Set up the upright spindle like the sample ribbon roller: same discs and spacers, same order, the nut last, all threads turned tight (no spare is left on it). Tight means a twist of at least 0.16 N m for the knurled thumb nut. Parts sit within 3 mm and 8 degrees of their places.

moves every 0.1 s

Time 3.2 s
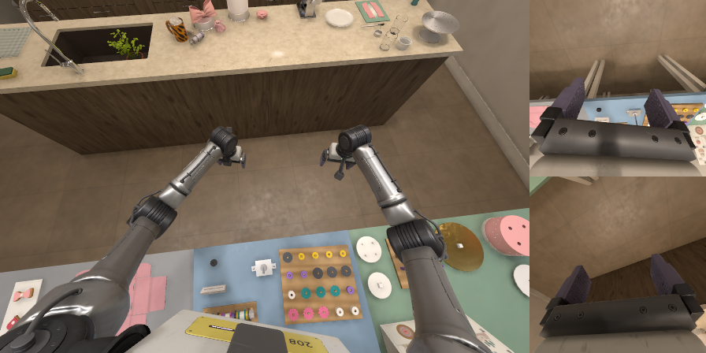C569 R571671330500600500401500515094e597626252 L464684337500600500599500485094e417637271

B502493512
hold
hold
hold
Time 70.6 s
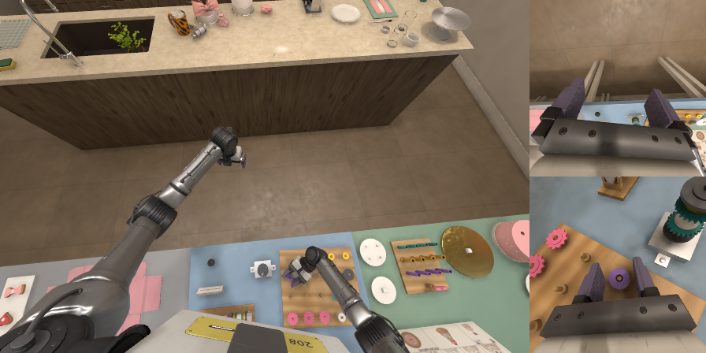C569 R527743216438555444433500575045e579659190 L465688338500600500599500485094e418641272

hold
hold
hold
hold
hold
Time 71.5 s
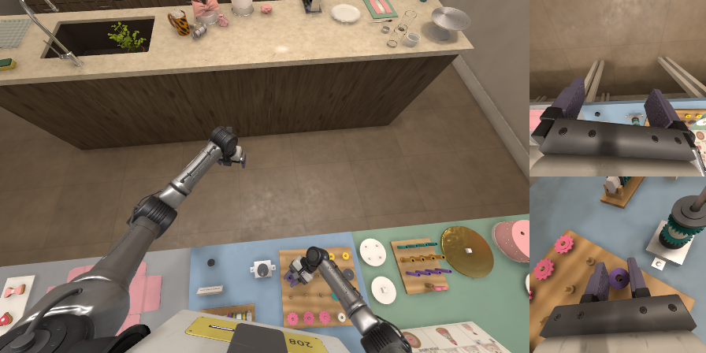C569 R527735217438556445433500575031e583657185 L465688338500600500599500485094e418641272

R486456503502500497500
R482453505503500497500
R480452505503500497500
R480452505503500497500
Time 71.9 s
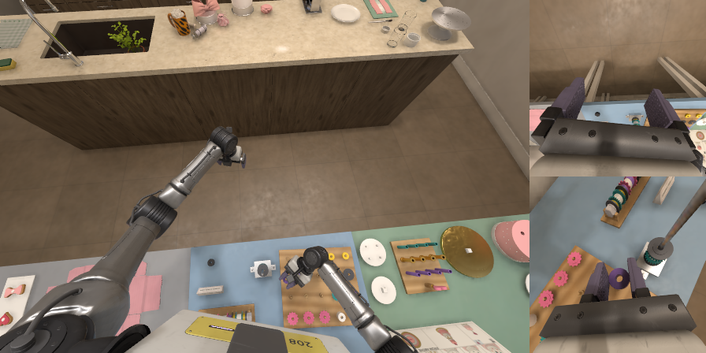C569 R520715218441561448433500575031e587655179 L465688338500600500599500485094e418641272

R480453504503500497500
R480453505503500497500
R478454506503500496500
R475459507503500497500
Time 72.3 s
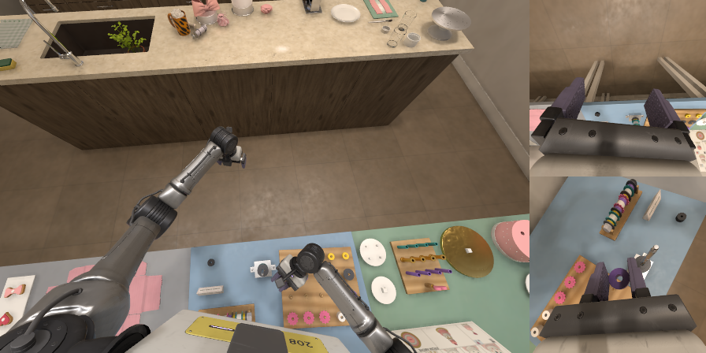C569 R511695221445567451434500575031e586655179 L465688338500600500599500485094e418641272

R468473509502500498500
R464489510
R471502508
R483508504
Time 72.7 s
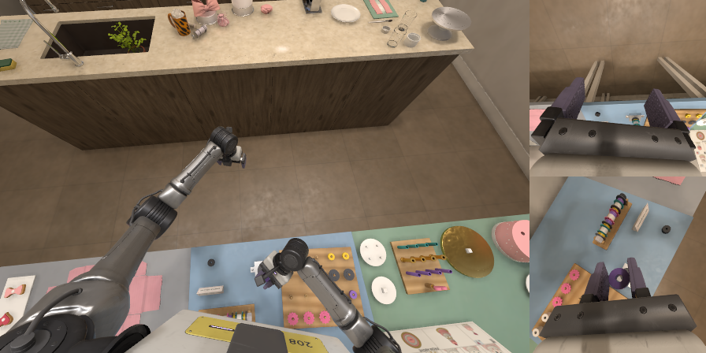C569 R497689224446569452433500575031e575659184 L465688339500600500599500485094e418641272

R494507502
hold
hold
R500500500
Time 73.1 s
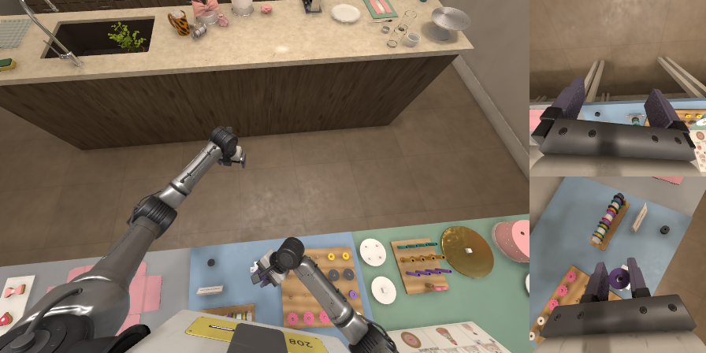C569 R496690225446569452434500575031e574660185 L465688338500600500599500485094e418641272

R500501500
R500506500
R499510499
R498509498
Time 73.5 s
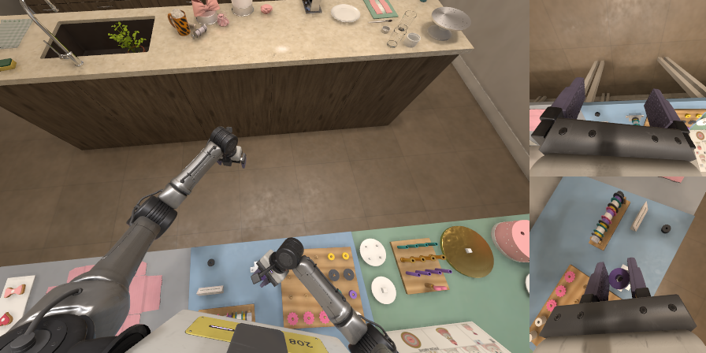C569 R495693224446569452433500575031e574660185 L465688338500600500599500485094e418641272

R496507497
R497506498
R499506500
R502505502496500504500
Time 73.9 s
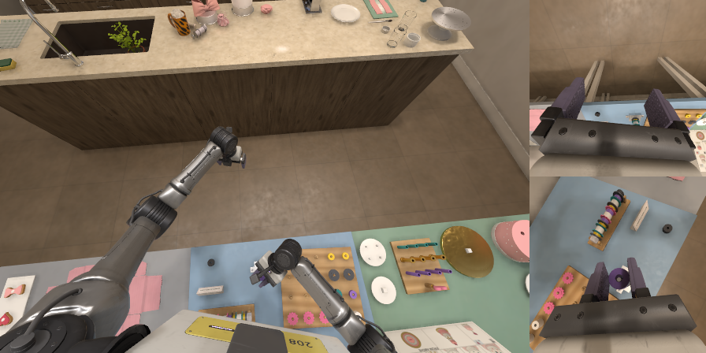C569 R495696224446568451433500575031e573660184 L465688338500600500599500485094e418641272

R503506503493500509500
R504509503492500509500
R503514503493500507500
R501527502496500504500
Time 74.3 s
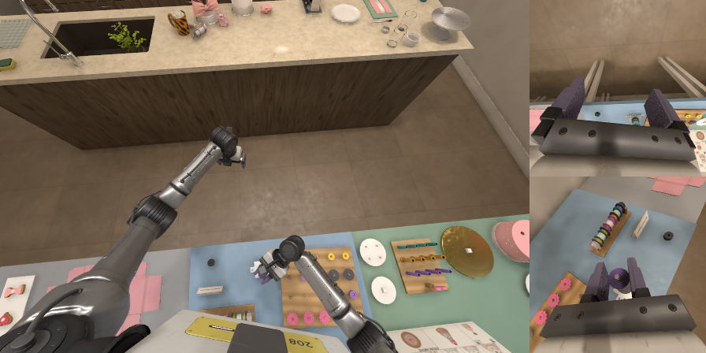C569 R496701225438556445433500575031e573660186 L465688338500600500599500485094e418641272

R501540500
R501547499
R500548500
R500538501
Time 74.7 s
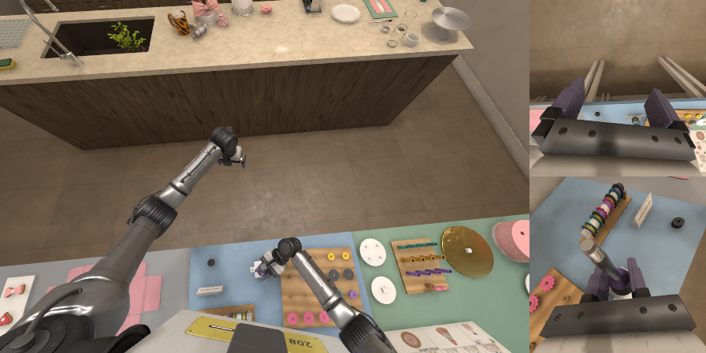C569 R496721225438555444433500575031e568661190 L465688338500600500599500485094e418641272

R500525500501500500510
R500512500501500500507
R500504500
hold
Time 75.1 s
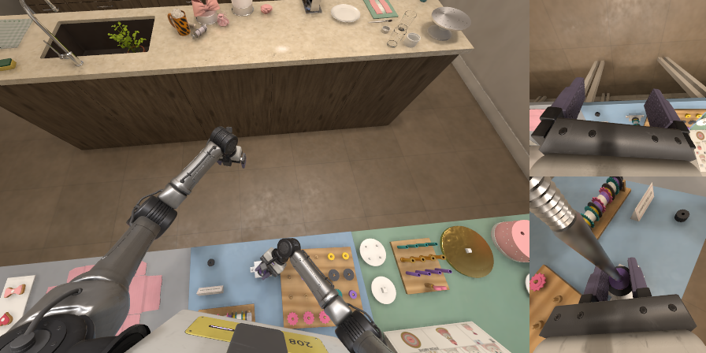C569 R496726225438555445433500575032e566662192 L465688338500600500599500485094e418641272

hold
hold
hold
hold
R507498506
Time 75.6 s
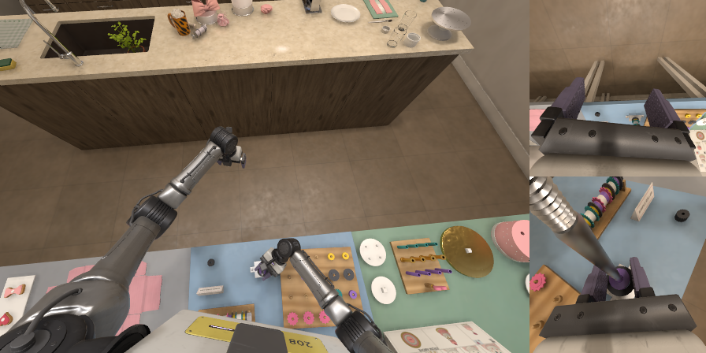C569 R496726225438555445433500575038e566662192 L465688338500600500599500485094e418641272

R514497512
R522495520
R527494521500500500523
R529497504
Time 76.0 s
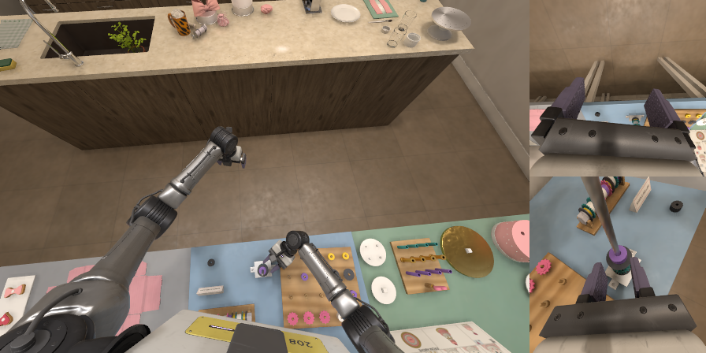C569 R506724233438556445434499575038e571661196 L465688339500600500599500485094e418641272

R527501481500500499500
R522504462500500499500
R517505454501500499500
R515505451501500499500
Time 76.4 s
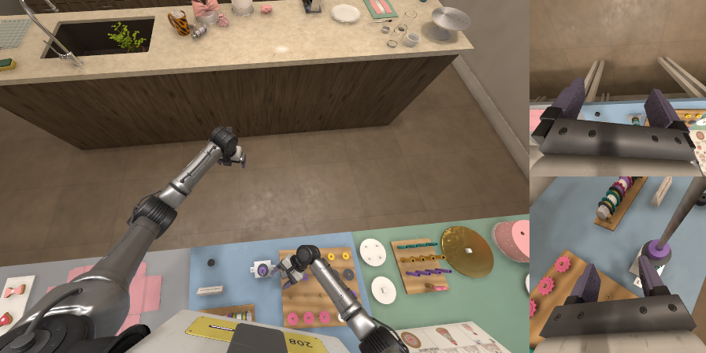C569 R516725216439557445433500575061e580658184 L465688339500600500599500485094e418641272

R515506450501500499500
R516506451501500499500
R516505452501500499500
R516506452501500499500
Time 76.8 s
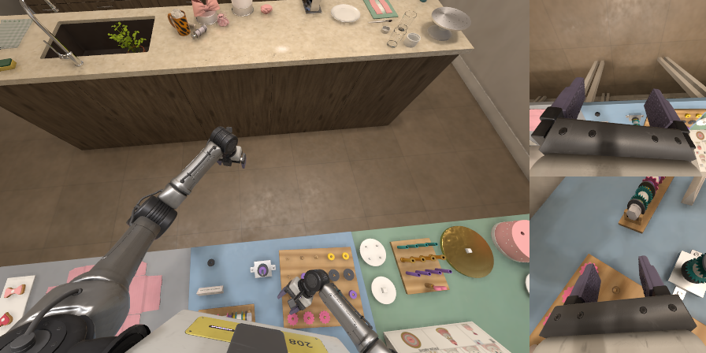C569 R523728195439559446434500575061e587652169 L465688338500600500599500485094e418641272

R515507452501500499500
R514509455
R512512462500500499500
R508516478
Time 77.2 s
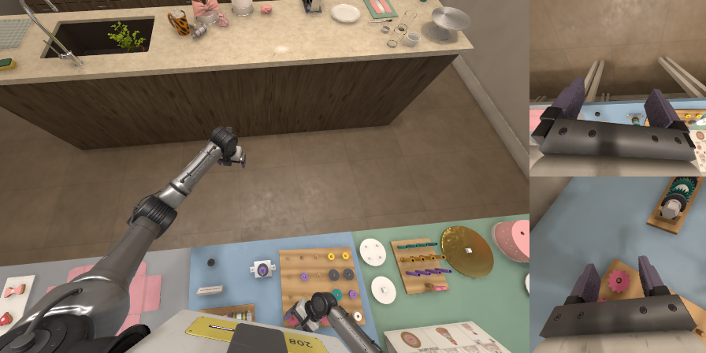C569 R528732177440560447434500575061e591645158 L465688338500600500599500485094e418641272

R503517492
R500511500
hold
hold
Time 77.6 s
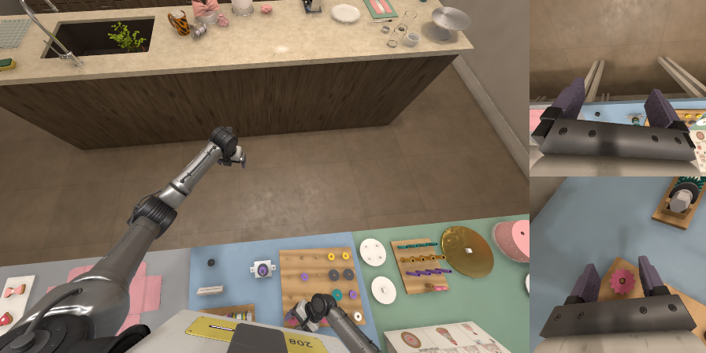C569 R529736176440560447434500575061e589647159 L465688338500600500599500485094e418641272

hold
hold
R499508500
R499515500
R499517500501500500500
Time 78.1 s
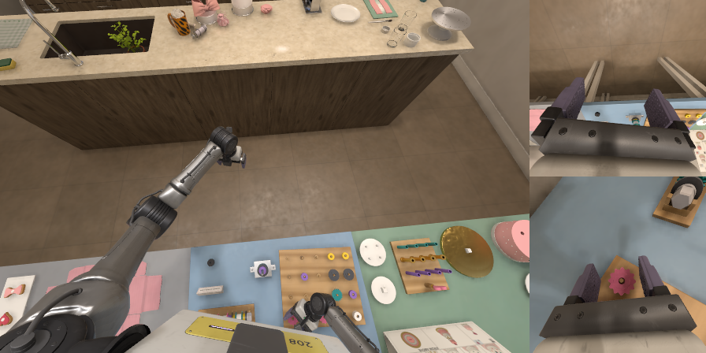C569 R528739176440560447434500575061e587648160 L465688338500600500599500485094e418641272

R500515500
R500511500
R500506500
R500503500
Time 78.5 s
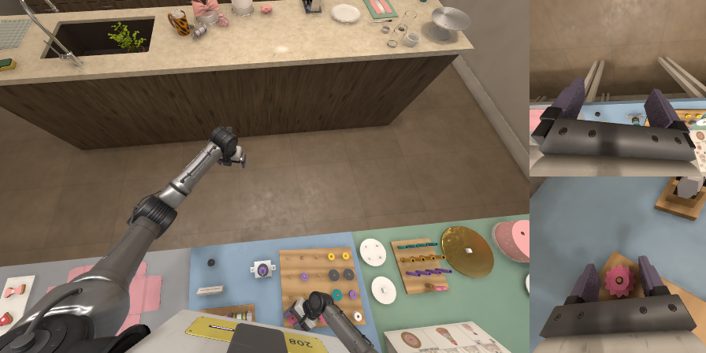C569 R528745176440560447434500575061e585650162 L465688338500600500599500485094e418641272

hold
hold
R500500500500500500481
hold
hold
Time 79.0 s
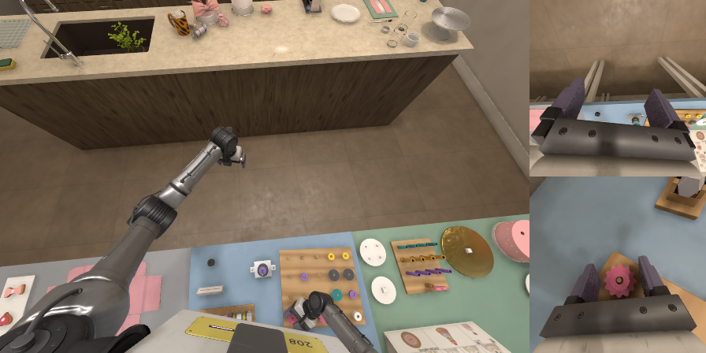C569 R528745176440560447434500575061e584650163 L465688338500600500599500485094e418641272

hold
hold
hold
hold
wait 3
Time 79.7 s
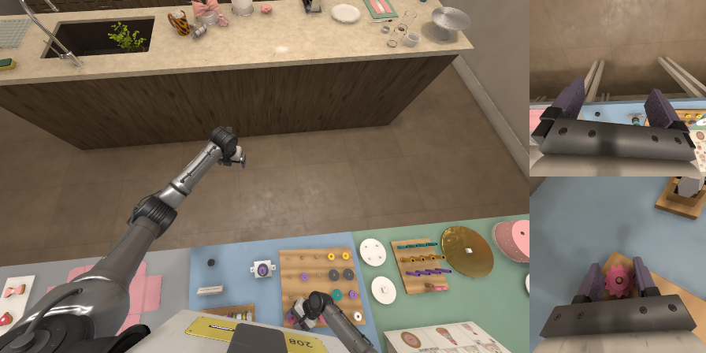C569 R528745176440560447434500575046e584650162 L465688338500600500599500485094e418641272

R500490500
R499480501
R496471507500500499500
R490465515501500498500
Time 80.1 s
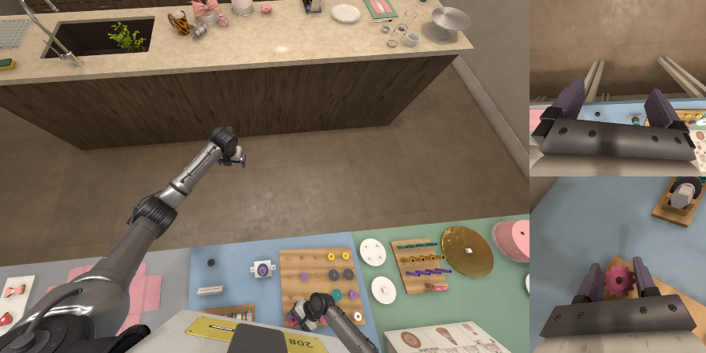C569 R527737177441561447434500575046e588647159 L465688338500600500599500485094e418641272

R484462523503500497500
R480461527503500496500
R478461530503500496500
R478461532504500497500
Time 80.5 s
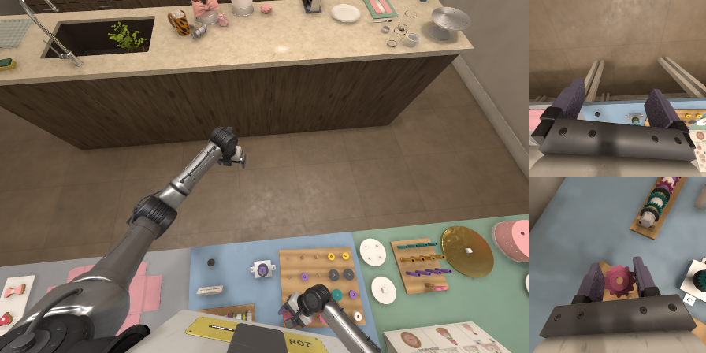C569 R519720189445567450434500575046e590646159 L465688338500600500599500485094e418641272

R478462531504500497500
R479462530503500496500
R478462531503500496500
R478462531503500496500
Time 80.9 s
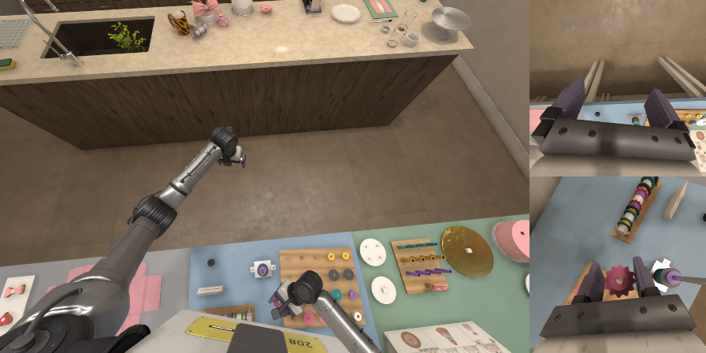C569 R510703202449573454434500575046e586650163 L465688338500600500599500485094e418641272

R478464531503500497500
R478468532503500497500
R476480535503500498500
R476493534501500499500
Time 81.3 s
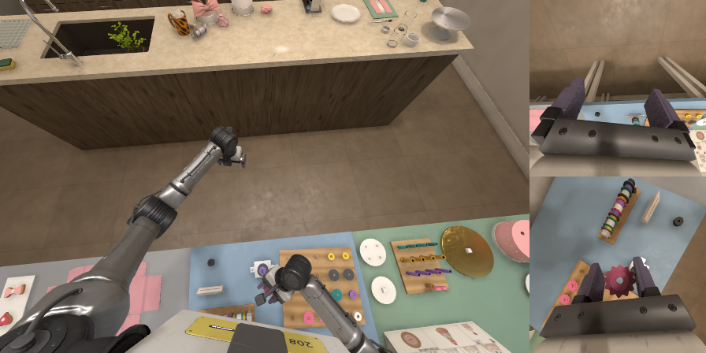C569 R500690216452577458434500575046e575657174 L465688338500600500599500485094e418641272

R482503526
R490509515
R496507506
R499503502501500500500
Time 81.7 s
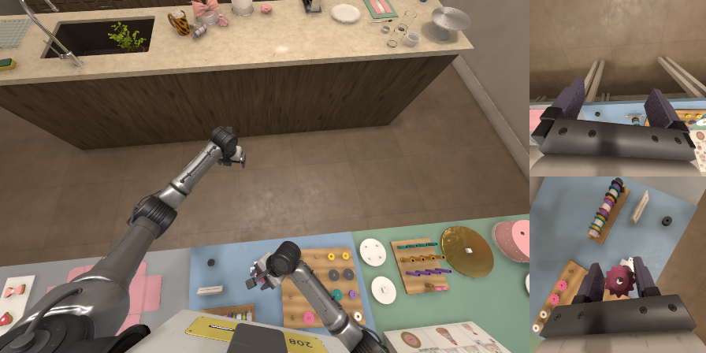C569 R495692224452577457434500575046e569660181 L465688338500600500599500485094e418641272

hold
hold
R500505499
R500510499
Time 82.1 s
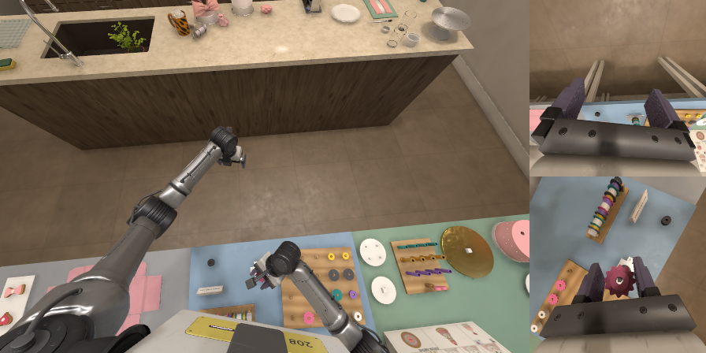C569 R495693224452577458434500575046e569660181 L465688338500600500599500485094e418641272

R499510497
R497507497
R497506498
R499505499499500501500
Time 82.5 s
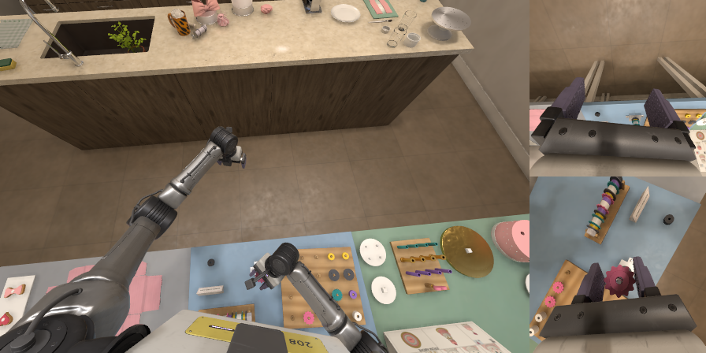C569 R494697223453577458434500575046e569660180 L465688338500600500599500485094e418641272

R501505501494500506500
R503505502490500511500
R503507504490500512500
R503513503492500509500
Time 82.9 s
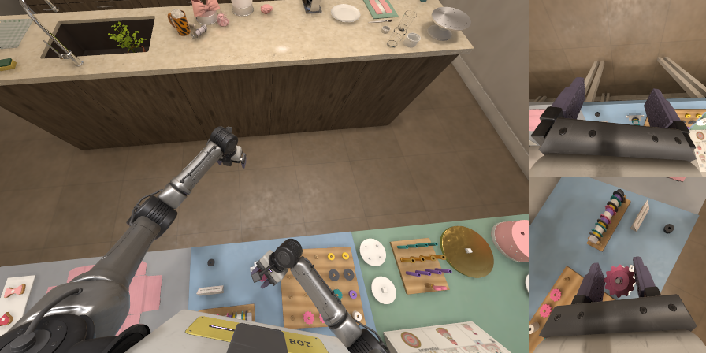C569 R495700224443565450433500575046e569660182 L465688338500600500599500485094e418641272

R502525501495500505500
R501536501
R500541500
R500541500
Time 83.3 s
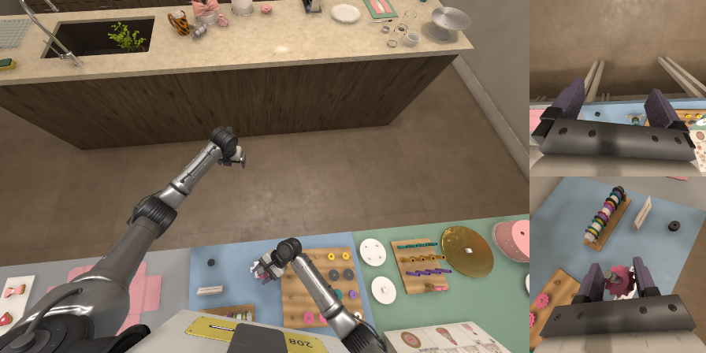C569 R495714224440560446433500575046e567661185 L465688338500600500599500485094e418641272

R500533500
R500522500501500500510
R500510500501500500508
R500503500
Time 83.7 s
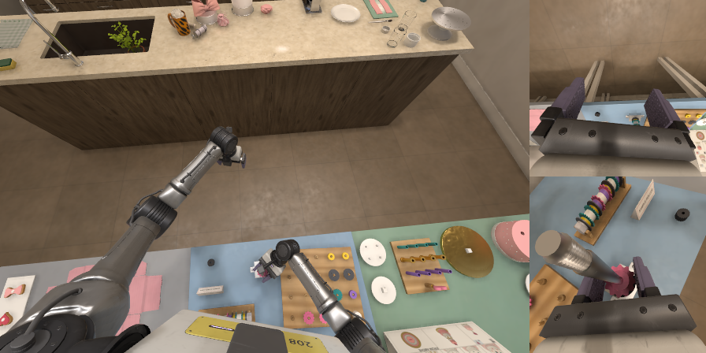C569 R495724224440560447433500575046e565662188 L465688338500600500599500485094e418641272

hold
hold
hold
hold
hold
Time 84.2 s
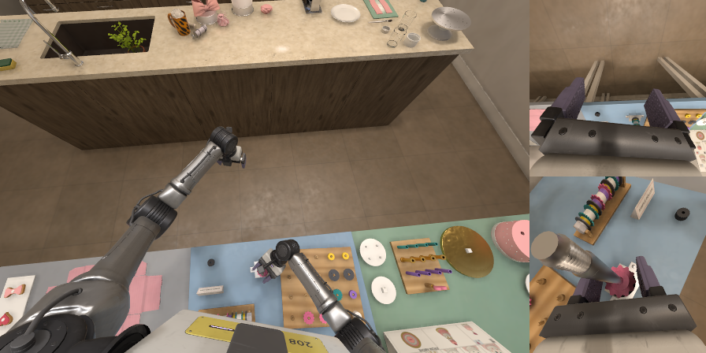C569 R495724225440560447433500575054e564662188 L465688338500600500599500485094e418641272

R507498505
R515495511
R526493516
R533494513500500500491
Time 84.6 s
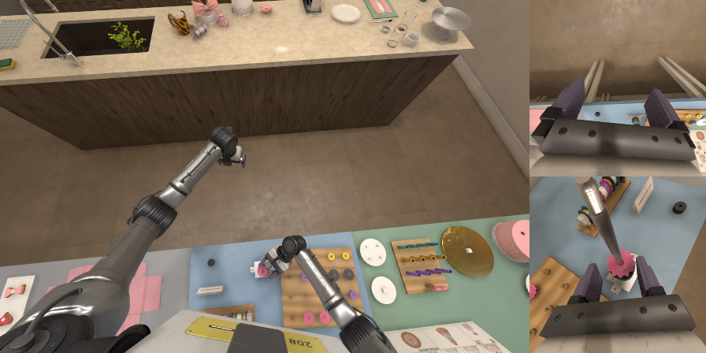C569 R504722229440560447433500575054e568661189 L465688338500600500599500485094e418641272

R539498497
R542502479
R543504469
R543504469
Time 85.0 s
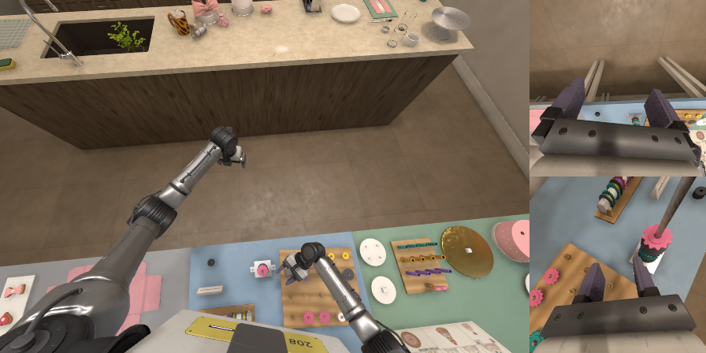C569 R522723221440560447433500575045e581657182 L465688338500600500599500485094e418641272

R543504470
R543504469
R543504469
R542504470
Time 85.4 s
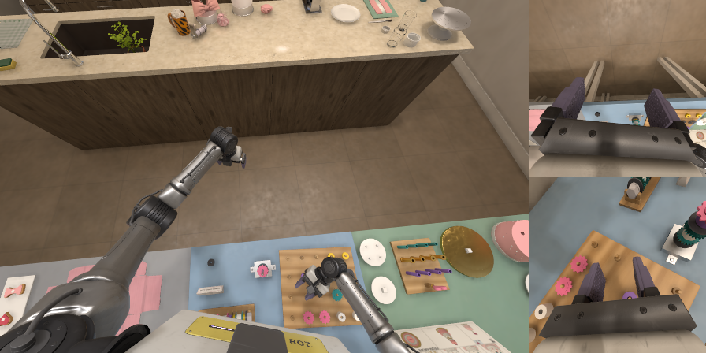C569 R541724207440560447434500575045e594650172 L465688338500600500599500485094e418641272

R542504470
R543504469
R543504469
R543504470
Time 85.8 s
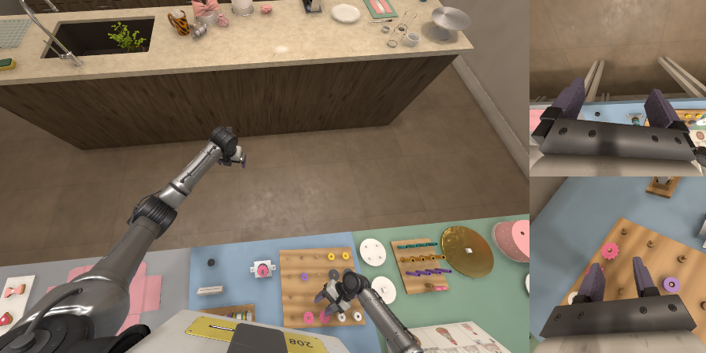C569 R557726195440560447434499575045e604641164 L465688338500600500599500485094e418641272

R542504470
R542505470
R539507472
R534511476
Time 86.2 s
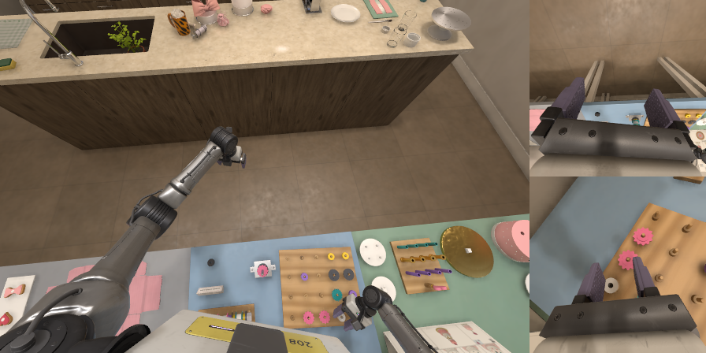C569 R576728182440560447434499575045e610634160 L465688338500600500599500485094e418641272

R521515486
R507517494
R500511500
R499504500
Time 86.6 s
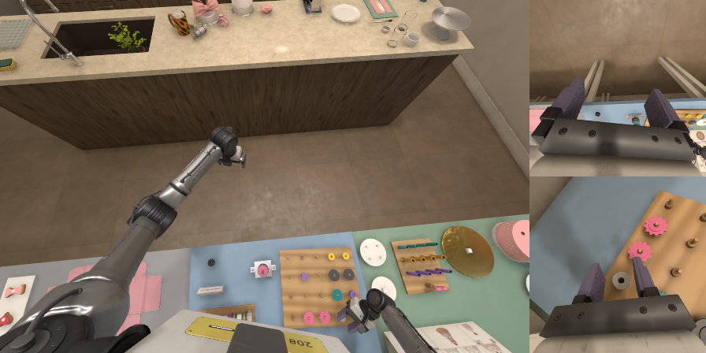C569 R581734179440560447434499575045e609636161 L465688338500600500599500485094e418641272

hold
R500500500
hold
hold
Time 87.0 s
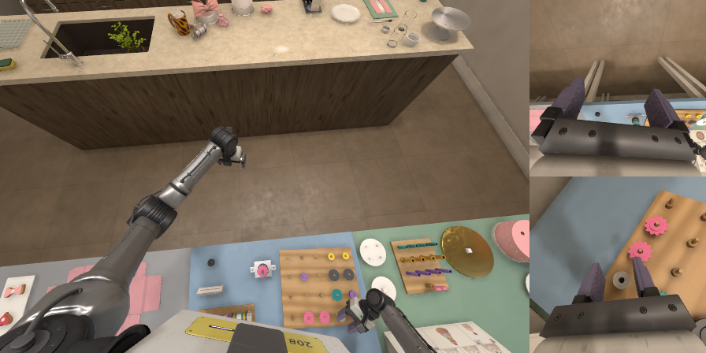C569 R581734178440560447433500575045e609636162 L465688338500600500599500485094e418641272

R500507500
R500515500
R499517501
R500515501
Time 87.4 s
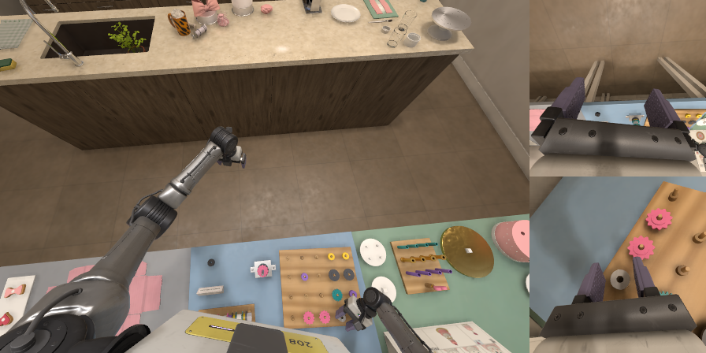C569 R581740179440560447433499575045e606640164 L465688338500600500599500485094e418641272

R500511500
R500507500
hold
hold
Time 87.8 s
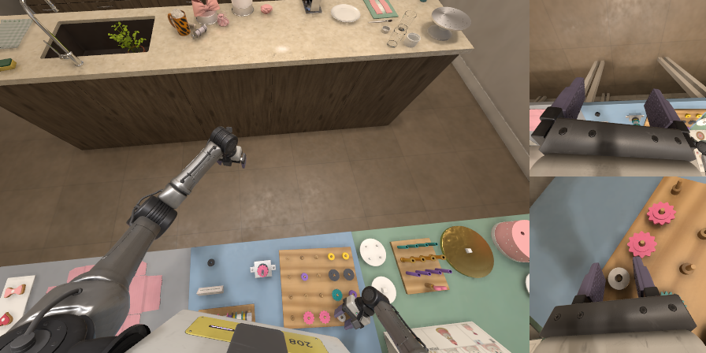C569 R581743179440560447433500575045e604642166 L465688338500600500599500485094e418641272

R500500500499500499482
hold
R500500500500500500500
hold
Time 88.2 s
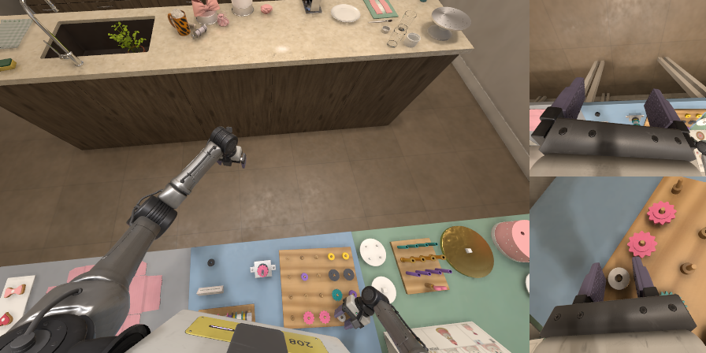C569 R581743179441560447433501575039e604642167 L465688338500600500599500485094e418641272

hold
hold
hold
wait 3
R500491500
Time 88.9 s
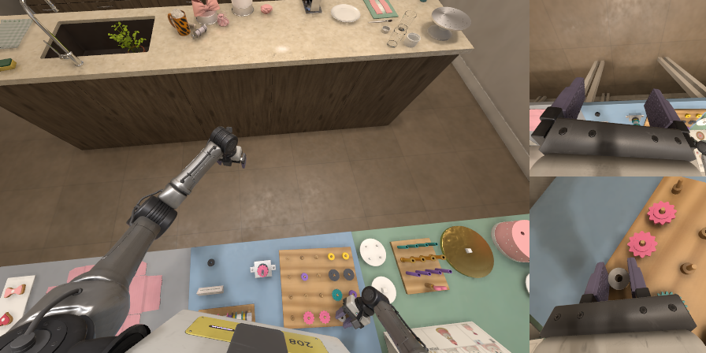C569 R581742179441560447433500575031e604642167 L465688338500600500599500485094e418641272

R498481501
R491474504
R481470510501501499500
R470471516502500499500
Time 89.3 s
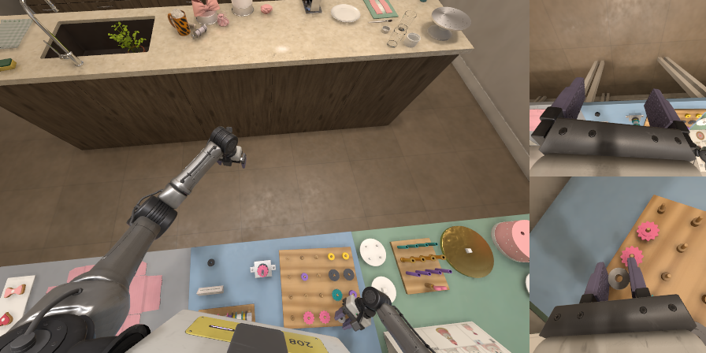C569 R575730182441562448434501575031e609635161 L465688338500600500599500485094e418641272

R463473520502500499500e498496491
R460475522502500498500
R460475521
R460475521501500499500
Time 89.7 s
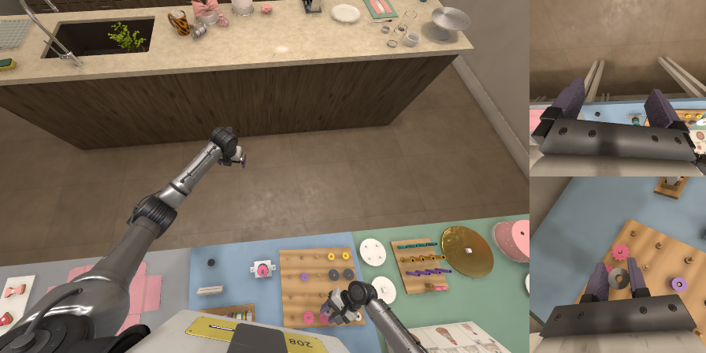C569 R558719191443565449433501574031e607635158 L465688338500600500599500485094e418641272

R460475522502501498500
R460474521502501498500
R460474521502500498500
R460475521502500498500
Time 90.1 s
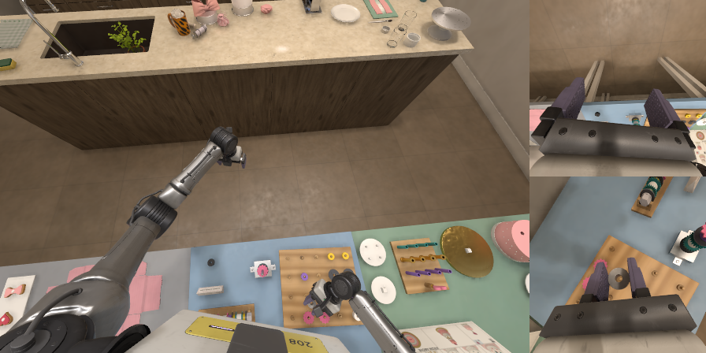C569 R540708200446568451434501575031e603639159 L465688338500600500599500485094e418641272

R460475521502500499500
R460475521502500499500
R460475522502500498500
R460474522501500498500
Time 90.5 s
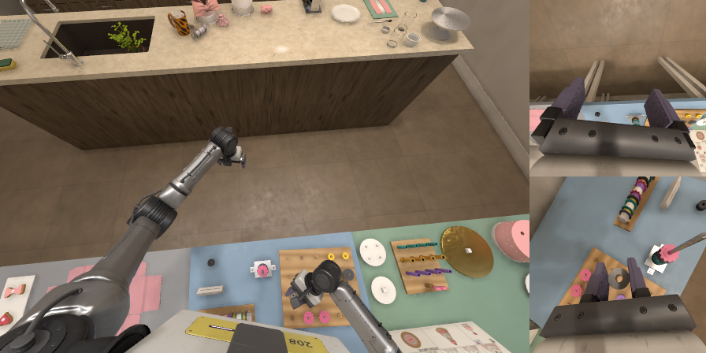C569 R523697210448571453434500575031e594647164 L465688338500600500599500485094e418641272

R460474521501500498500
R460477521502500499500
R460481521502500499500
R461489521
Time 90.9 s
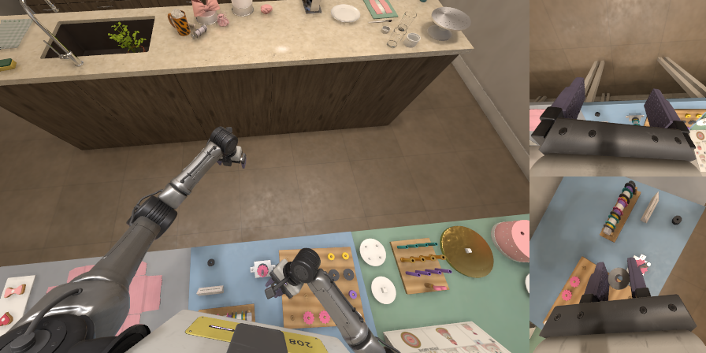C569 R505688219449574455434500575031e580656173 L465688338500600500599500485094e418641272

R464498520
R474505514
R485509508
R494507503
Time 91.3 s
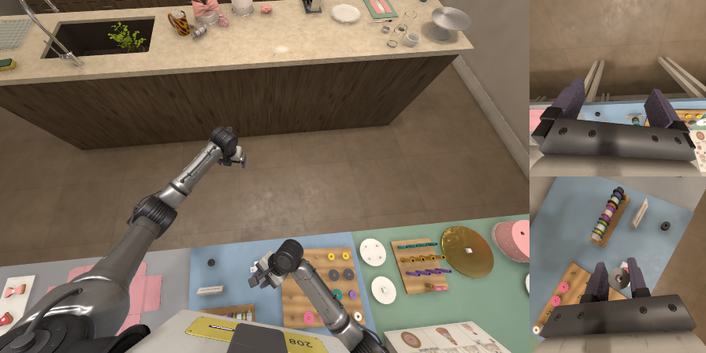C569 R495690225449573455434500575031e569660181 L465688338500600500599500485094e418641272

hold
hold
hold
R501506500
R501511500
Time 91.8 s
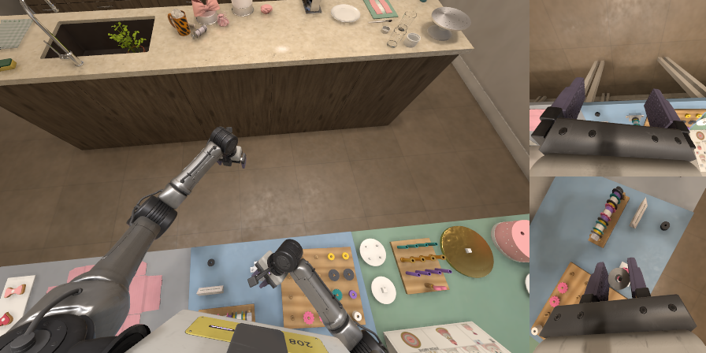C569 R495691225449574455434500575031e569660181 L465688338500600500599500485094e418641272

R499510499
R497507497
R497506497
R499506499
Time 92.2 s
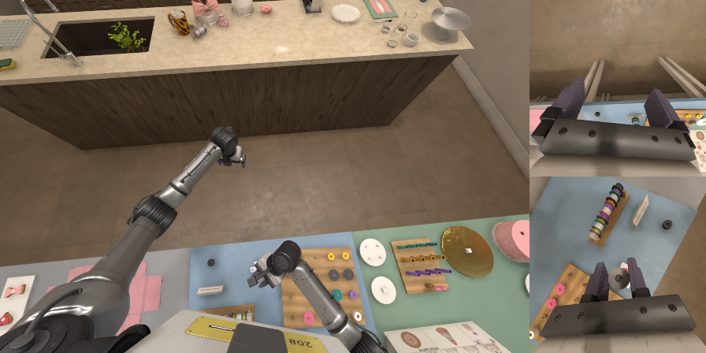C569 R494695224449574455434500575031e568660180 L465688338500600500599500485094e418641272

R502505502497500504500
R503505504493500509500
R504508504492500509500
R503513503493500507500
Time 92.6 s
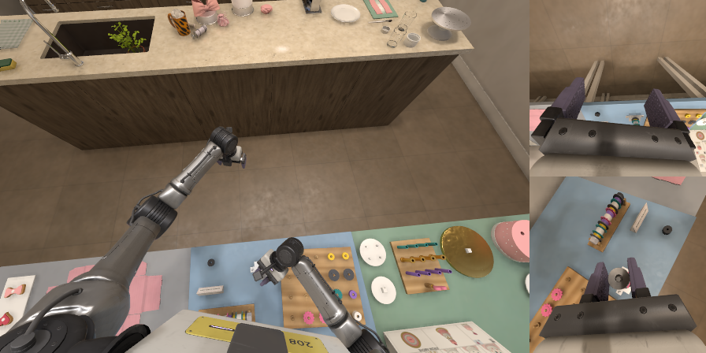C569 R496698225443564449434500575031e569660182 L465688338500600500599500485094e418641272

R502524501496500504500
R501534500
R500539500
R500538500
